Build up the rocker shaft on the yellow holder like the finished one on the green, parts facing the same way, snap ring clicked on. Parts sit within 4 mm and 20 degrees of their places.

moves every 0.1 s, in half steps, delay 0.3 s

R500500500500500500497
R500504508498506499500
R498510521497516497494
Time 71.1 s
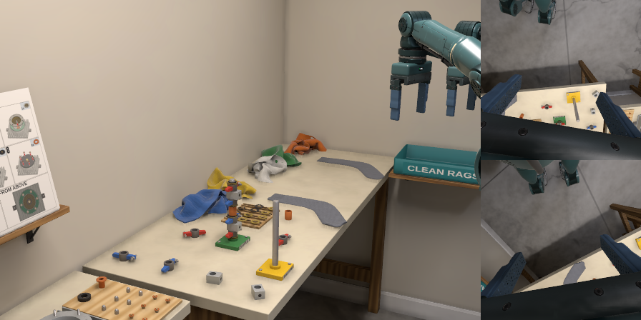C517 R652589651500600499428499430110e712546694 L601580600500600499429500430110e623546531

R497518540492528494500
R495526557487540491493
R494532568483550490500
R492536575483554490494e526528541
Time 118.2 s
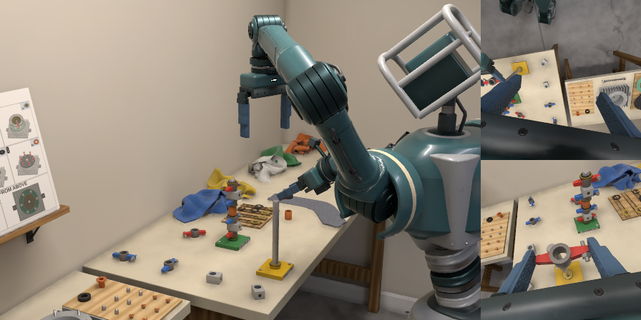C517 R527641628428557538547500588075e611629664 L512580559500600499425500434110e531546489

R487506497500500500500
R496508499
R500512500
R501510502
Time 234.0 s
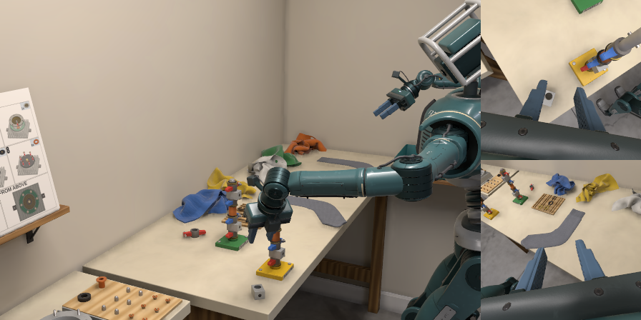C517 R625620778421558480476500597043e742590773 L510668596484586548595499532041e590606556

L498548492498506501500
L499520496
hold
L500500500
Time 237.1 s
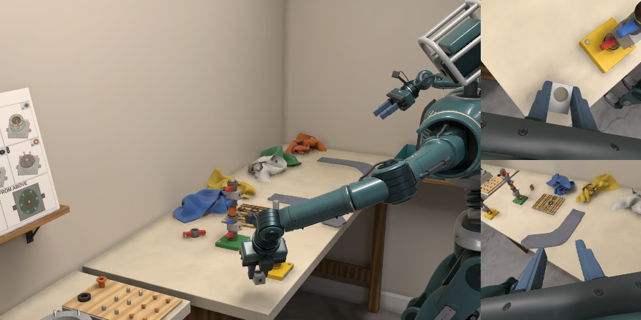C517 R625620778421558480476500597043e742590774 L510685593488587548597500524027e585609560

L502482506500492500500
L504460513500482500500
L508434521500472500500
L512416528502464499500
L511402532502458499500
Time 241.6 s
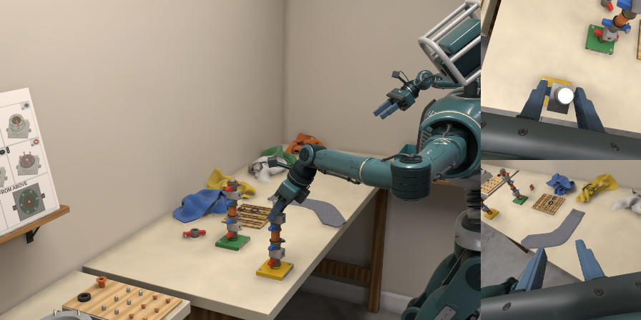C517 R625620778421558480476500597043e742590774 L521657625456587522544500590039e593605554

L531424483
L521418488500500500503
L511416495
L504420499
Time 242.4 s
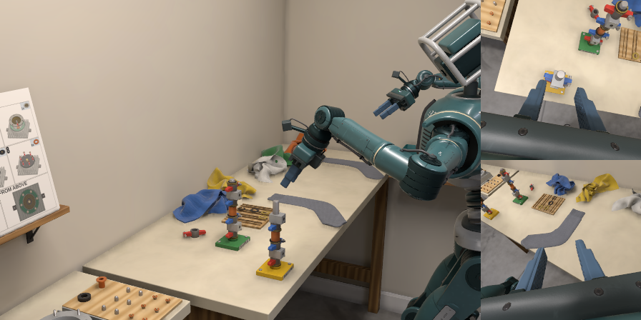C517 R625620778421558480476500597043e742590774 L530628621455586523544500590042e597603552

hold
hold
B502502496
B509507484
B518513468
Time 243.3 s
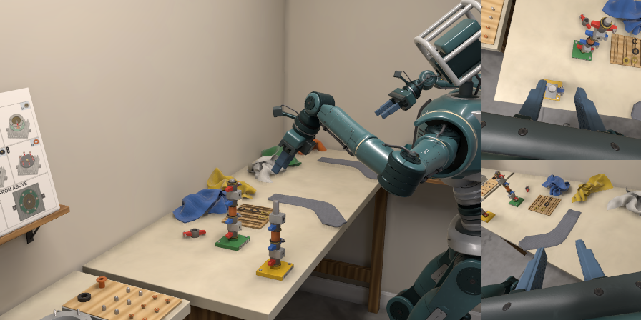C517 R627620781419557487484500599043e742590766 L519624632457586526552500586042e579602558

B538526432
B535523439
B528519450
B519513464
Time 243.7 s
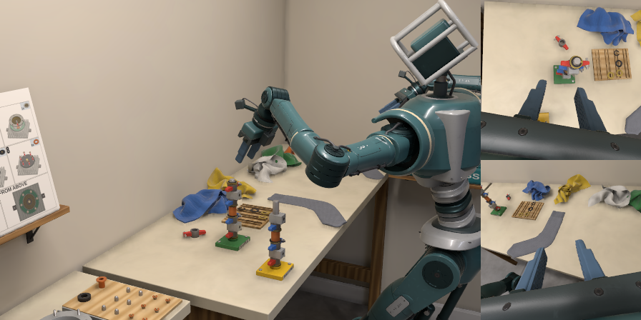C517 R631620785418557503504500600043e742590747 L495624661464587534568500573042e539602576

B510507481
hold
hold
hold
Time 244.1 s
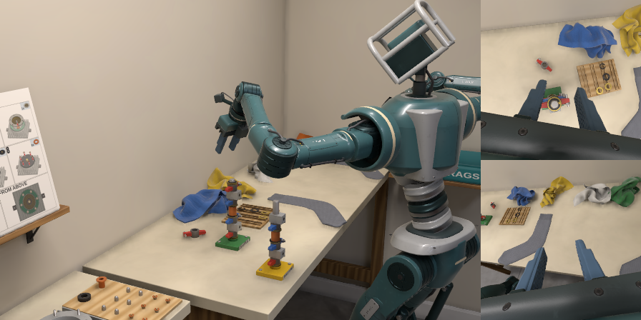C517 R634620788419558512515500599043e739590737 L485624680468587538576500565042e519602590

hold
hold
L494508502497492497500
L487520506494482493500
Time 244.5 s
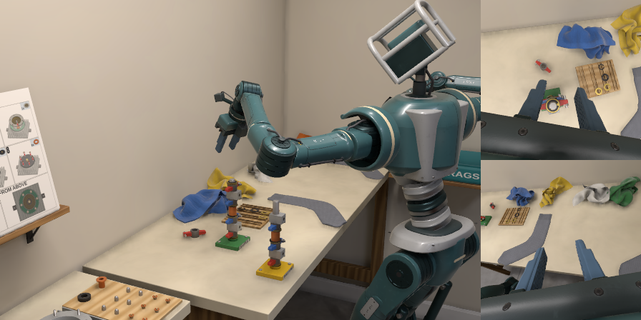C517 R634620787419558512515500599043e740590738 L485624679467587538576500565042e520602590

L478534510490470488500
L473542514487460485500
L469548515487452483500
L467552516486450481500
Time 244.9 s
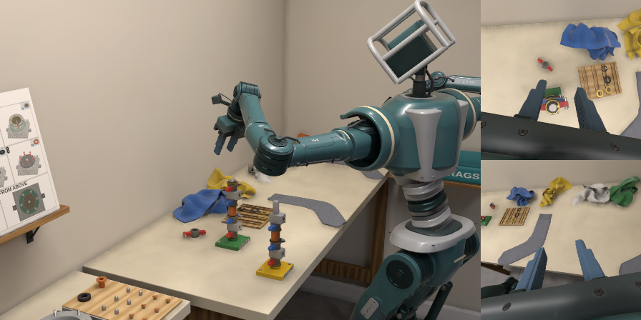C517 R634620787419558512515500599043e740590738 L483628680468590531567499574042e517602594

L465554516488450479500
L465556516491448476500
L465564516495448476500
L467576516495450476500
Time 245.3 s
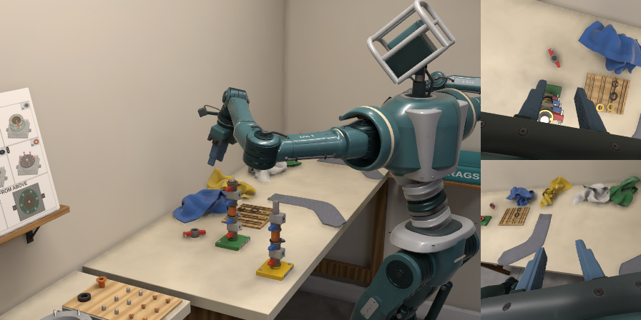C517 R634620787419558512515500599043e740590738 L476638683473596511537500593042e510602607

L469594517498454478500
L471606516501460481500e488524547
L477612513502468485500e493524535
L482612511501476489500e498532530
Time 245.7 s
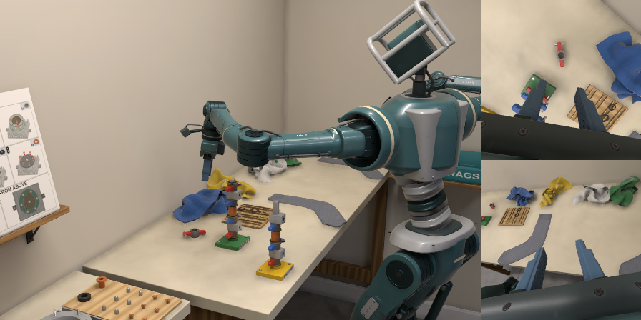C517 R634620787419558512515500599043e740590738 L469655687489599500500500600042e506606619

L486606510502482493500
L488596508503488495500
L491572505501492496500
L495546504501494498500
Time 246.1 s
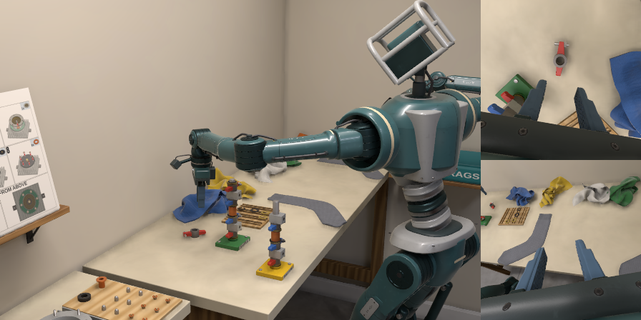C517 R634620787419558512515500599043e740590738 L465678689498600500481500598042e505613626

L499520502
hold
hold
hold
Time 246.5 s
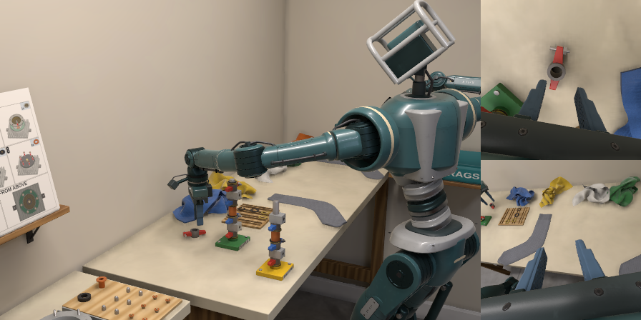C517 R634620787419558512515500599043e740590738 L463689690501600500476500597042e505617630

hold
L491508490500496500500
L485520483500494500500
L484530482500494500500
L489532489500496500500
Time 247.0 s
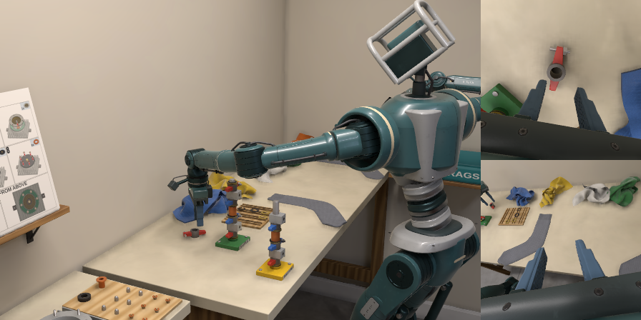C517 R634620787419558512515500599043e740590738 L463690689500600501475500597042e505617630

L494530493
L499524498
L500514500
hold
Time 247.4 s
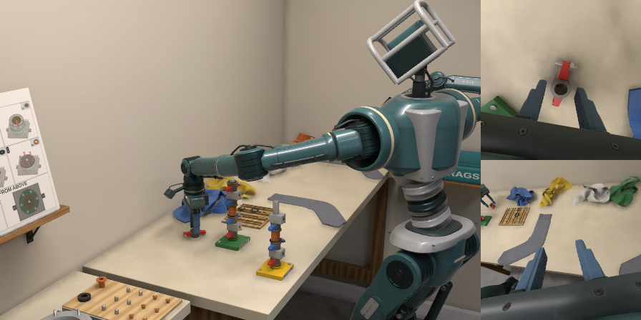C517 R634620787419558512515500599043e739590738 L460696686500600500472500596042e506620630

L500500500
L500500500500498500482
hold
hold
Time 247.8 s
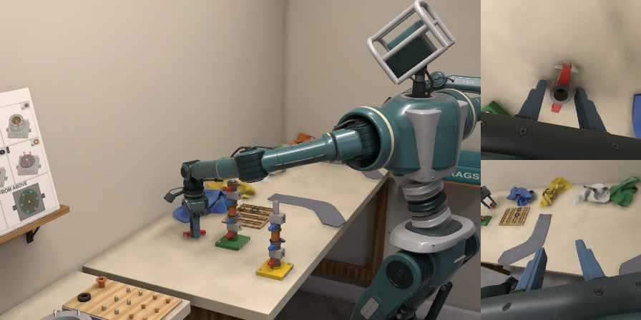C517 R634620787419558512515500599043e739590738 L460698686500600500472500596042e506621631

hold
L500498500
L500486500
L500470500
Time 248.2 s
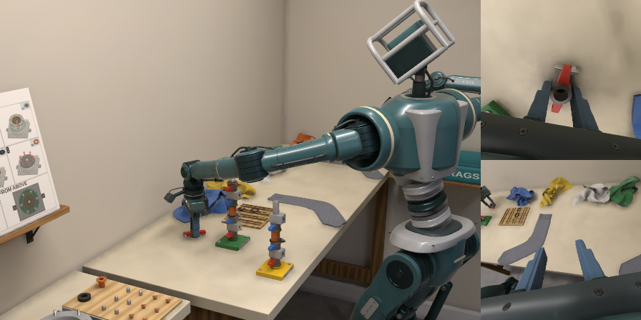C517 R634620787419558512515500599043e739590738 L460698686500600500471500596029e506621631

L500454500
L500448500
L500454500
L500470500
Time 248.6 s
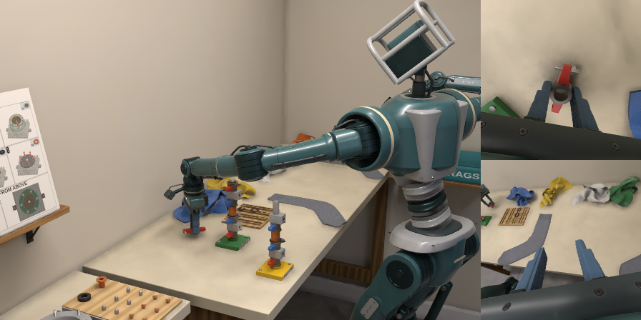C517 R634620787419558512515500599043e739590738 L460693686500600500471500596029e505619629

L500484500
hold
hold
hold
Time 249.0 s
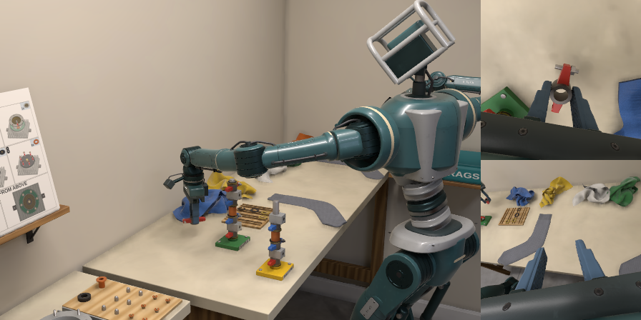C517 R634620787419558512515500599043e740590738 L460686686500600500471500596029e505616628

B499498504
B496494516
B492487533
L502498499 B488481548
B486476560
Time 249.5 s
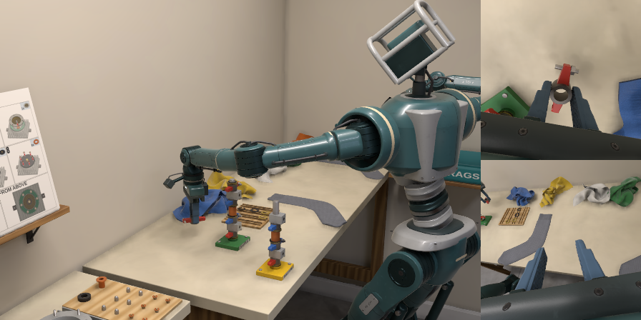C517 R632620788419558511513500599043e739590740 L461686683501600500470500595029e507616626

B484474567
B484473570
B485474566
B487477558
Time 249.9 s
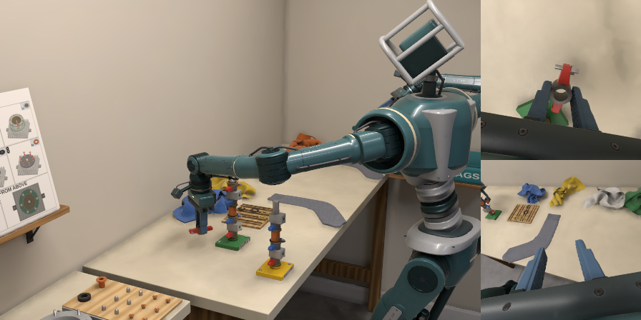C517 R623620788418558497497500600043e736590758 L471686657500600500454500589029e526616608

B489482546
B493488532
B497495514
hold
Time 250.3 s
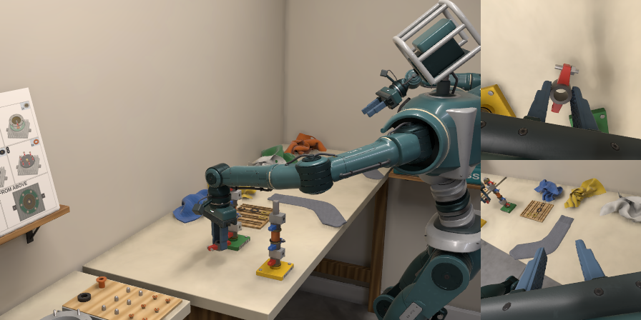C517 R613620787420558483480500598043e730590778 L486686632500600501440500580029e549616593

hold
hold
hold
hold
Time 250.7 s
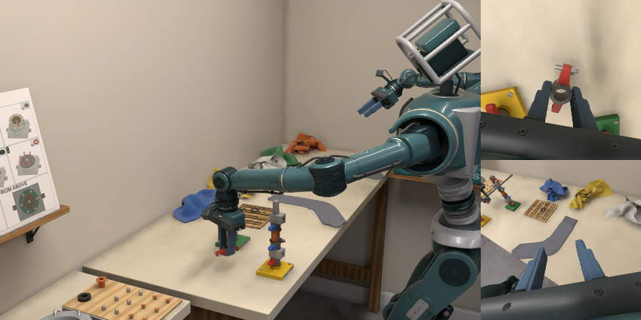C517 R611620787420558481477500597043e728590780 L488686628500600501438500578029e552616591

hold
L502492499500510500500
L506484498500522500500
L508474500500536500500
L510466499500548500500
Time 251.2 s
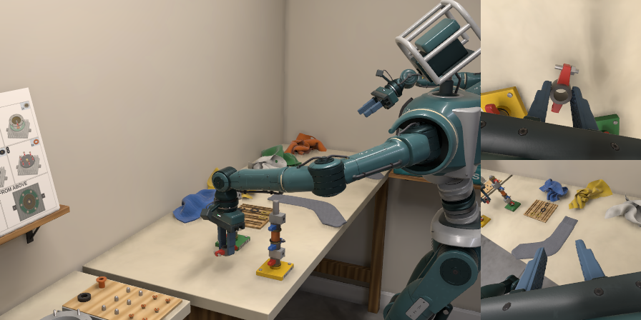C517 R612620787420558481477500597043e728590780 L488686628500600500440500580029e552616591

L512460499500554500500
L514458498500558500500
L512458499501558502500
L513460501501560502500
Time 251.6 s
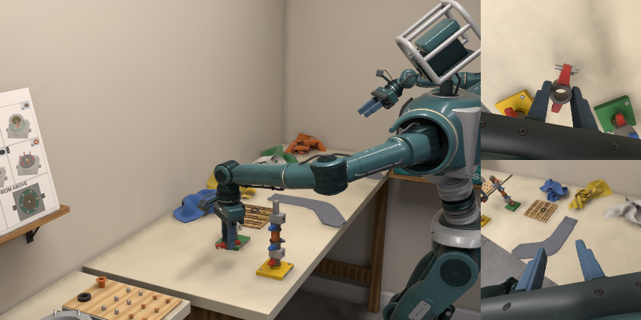C517 R612620787420558481477500597043e728590780 L491679628501600500468500595029e553614588

L515460500500560500500
L515458500500560500500
L514458498500558500500
L514458498500558500500
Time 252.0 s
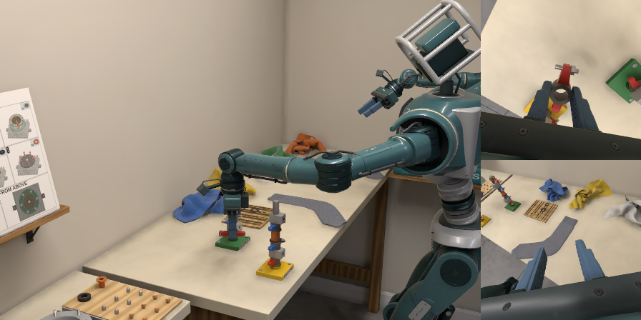C517 R612620787420558481477500597043e728590780 L493670628500600501511499599029e555611585

L516460500500560500500
L516460500498560501500
L516460498498558501500
L516462498500558500500
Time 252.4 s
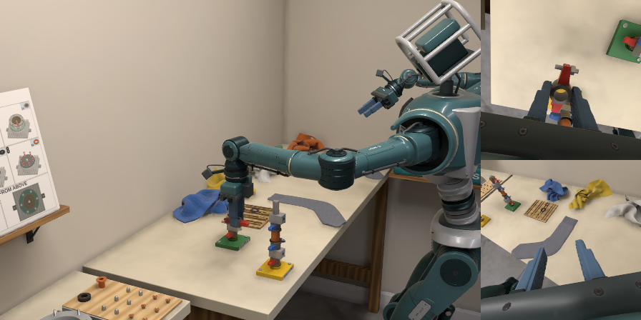C517 R612620787420558481477500597043e728590780 L496662628501600501552499585029e556608583

L518464497500560500500
L520468498500560500500
L520470498500558500500
L522470498500558500500e508486485
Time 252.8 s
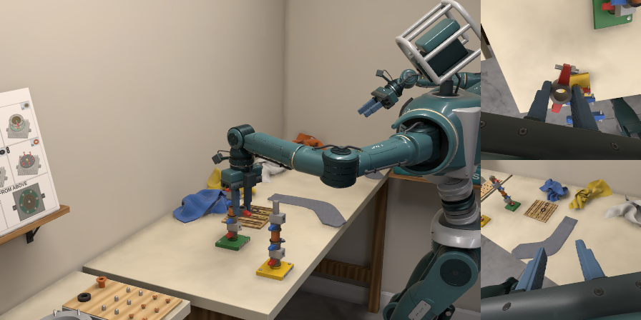C517 R612620787420558481477500597043e728590780 L500654627501600500583499555029e558606580

L522472498501558502500
L524476495500560500500
L526478495500560500500
L526480495500558500500
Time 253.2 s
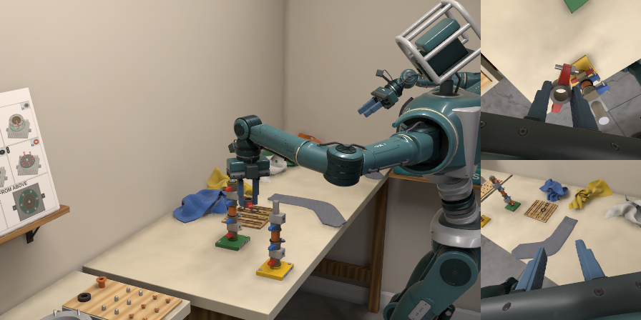C517 R612619787420557481477500597043e728589780 L505648627500600500599500515029e560604578

L526482495500556500500
L524486495500550500500
L518488497500536500500
L512492499500522500500
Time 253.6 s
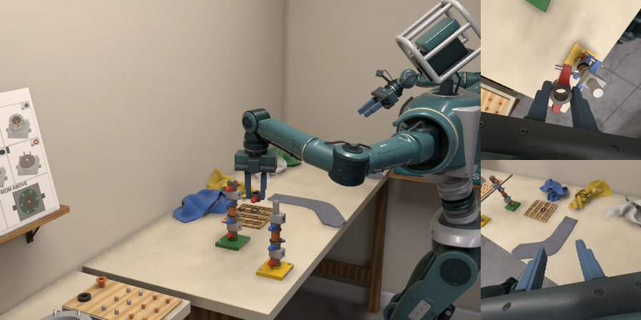C517 R612620787420558481477500597043e728589780 L510644626500600500596500473029e562603575

L504496501500512500500
hold
L500500500
hold
